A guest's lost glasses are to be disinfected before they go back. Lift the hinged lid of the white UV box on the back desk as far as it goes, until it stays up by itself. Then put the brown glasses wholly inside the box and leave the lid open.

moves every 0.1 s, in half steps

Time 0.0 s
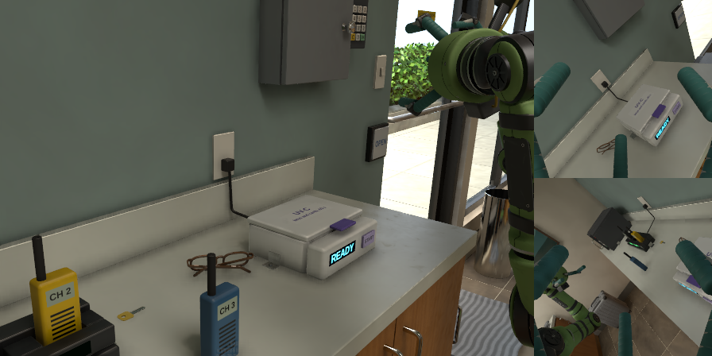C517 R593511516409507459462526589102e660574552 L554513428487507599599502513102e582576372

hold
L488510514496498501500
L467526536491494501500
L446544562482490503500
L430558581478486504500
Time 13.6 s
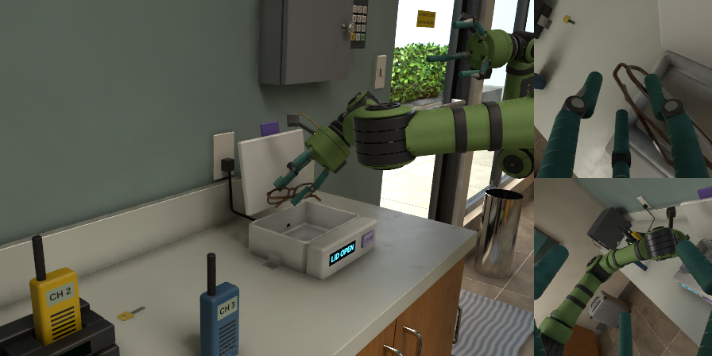C517 R593511516409507459462526589102e660574552 L511578491430568478475506597047e543538434

L527518577500490500500e526472593
L509514550502496499500e518486556
Le509492526
hold
hold
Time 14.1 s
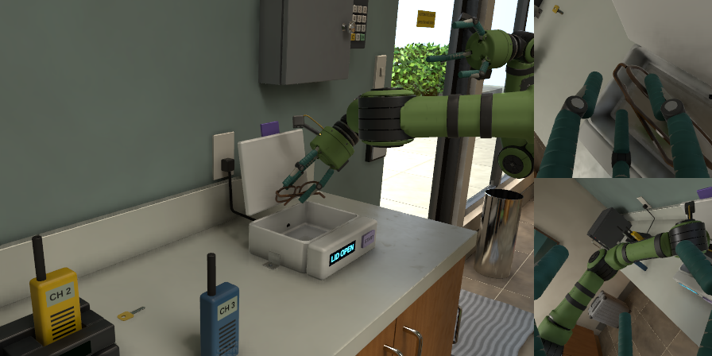C517 R593511516409507459462526589102e660574552 L514581501432568474470506595047e547534447

hold
hold
L500526500e502502506
L500556500e504502509
L500580497e506504515
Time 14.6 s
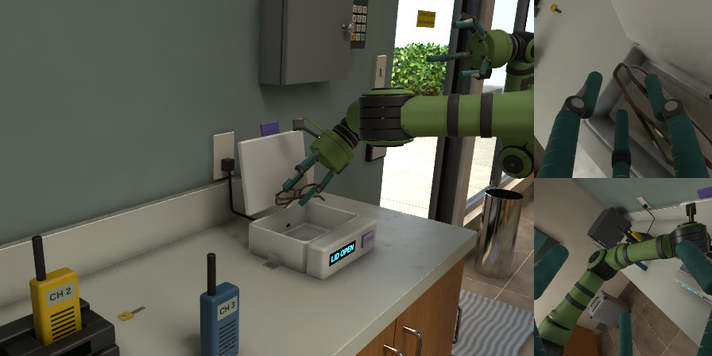C517 R593511516409507459462526589102e660574552 L514584501432568474470506595047e547534447

L500586500
L500578500
L502568499
L502554499
L502544499
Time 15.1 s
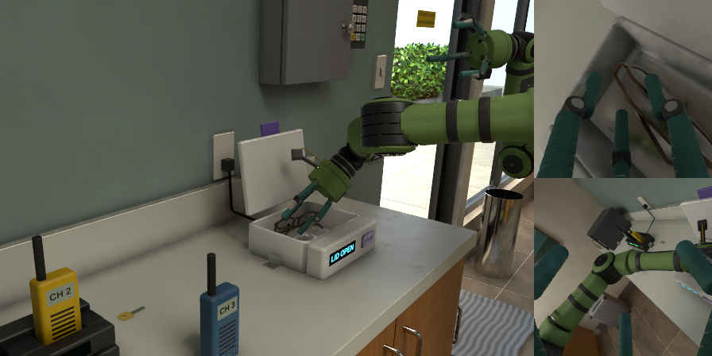C517 R593511516409507459462526589102e660574552 L514600501432568474470506595047e549539449

L500536500
L500528500
L500518500
hold
hold
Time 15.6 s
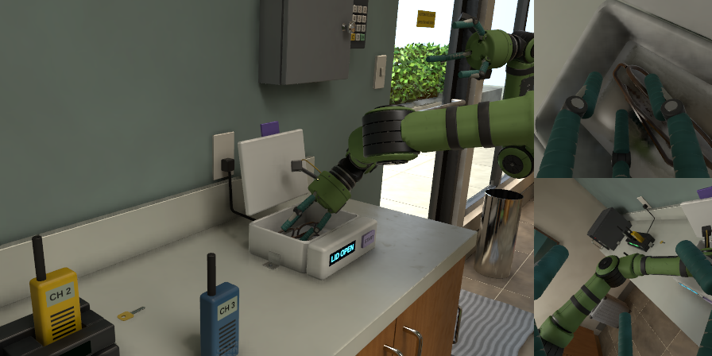C517 R593511516409507459462526589102e660574552 L514606501432568474470506595047e550542450

hold
L500498500500500500515
hold
L500494500
L500490500
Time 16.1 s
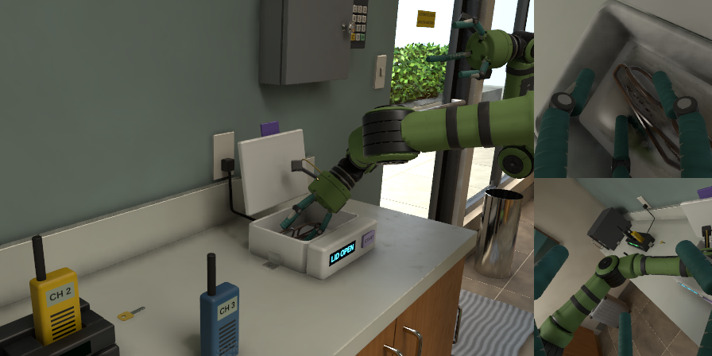C517 R593511516409507459462526589102e660574552 L515605501432568474470506595062e550542450

L500476500
L502456499
L505430496
L510408493
L520392490e485434486
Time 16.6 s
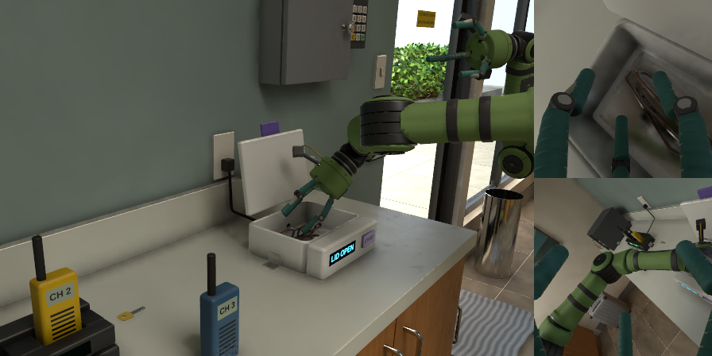C517 R593511516409507459462526589102e660574552 L515595501432569475471506595062e548537448

Re502500499 L528386484500500500511e488408487
L540386481e493386488
L550390473498498501528e502378489
L561398465e511376487
L569408462497498500517e519378489
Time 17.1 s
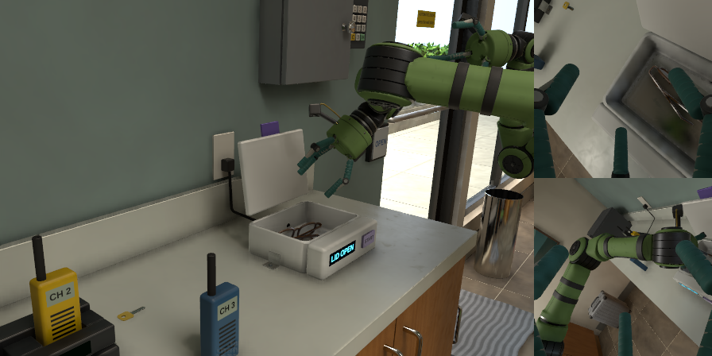C517 R593511516409507459462526589102e660574552 L524572496431568475471505596090e547515445

L569426462e525388490
L563444464e529404492
L541466475e521438495
L522484486e513468498
hold
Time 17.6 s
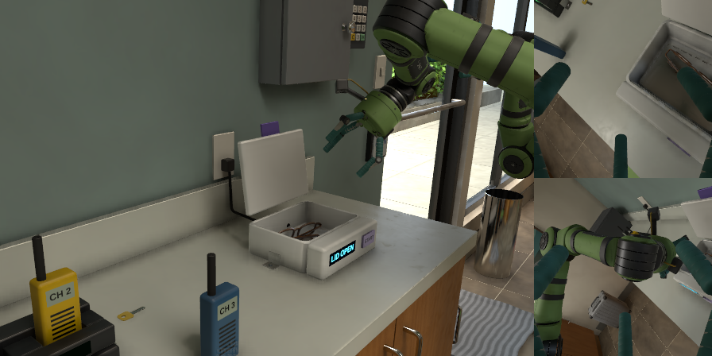C517 R593511516409507459462526589102e660574552 L535560490431568475471506595101e551497443

hold
hold
hold
hold
hold
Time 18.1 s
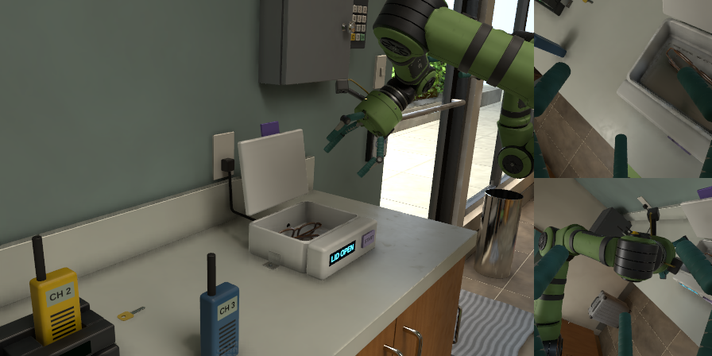C517 R593511516409507459462526589102e660574552 L535561490432568474470506595101e551497443

hold
hold
hold
hold
hold
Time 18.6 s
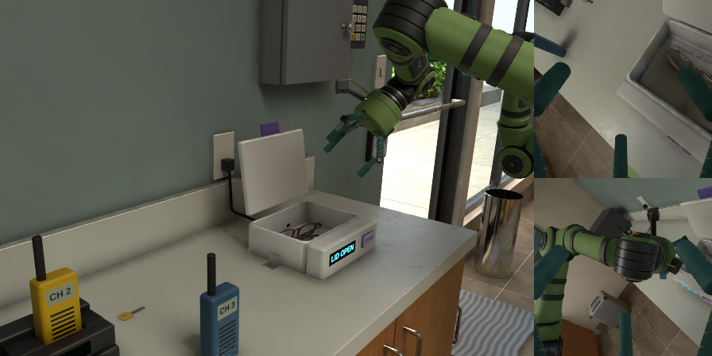C517 R593511516409507459462526589102e660574552 L535561490432568474470506595101e551497443

hold
hold
hold
hold
hold
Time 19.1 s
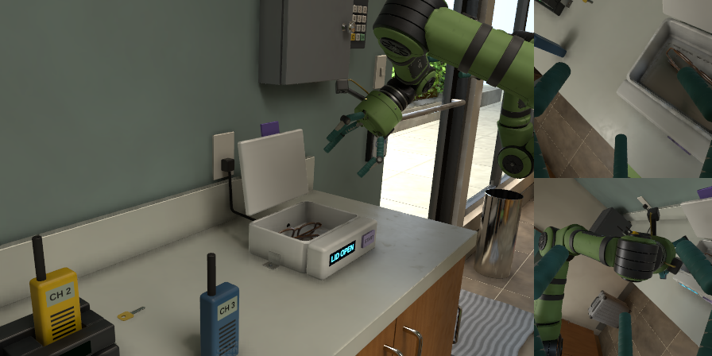C517 R593511516409507459462526589102e660574552 L535561490432568474470506595101e551497443

done
